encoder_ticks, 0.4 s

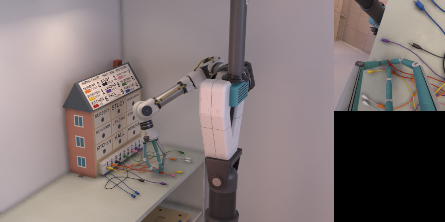R joints 76 59 -106 104 92 -76 54, 415 -332 34, -33 7 -94, 92 -18 -34, 7, tips 0 -10 198, 10 4 199, -9 4 199. Torso joints 522. Base. Camera -472 1439 1011, 41 -85 -33, -90 -43 -1
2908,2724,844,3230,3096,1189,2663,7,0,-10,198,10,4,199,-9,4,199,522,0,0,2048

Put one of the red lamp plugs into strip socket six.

2911,2726,845,3233,3099,1185,2664,0,0,-3,196,-4,-2,193,6,-2,193,522,0,0,2048
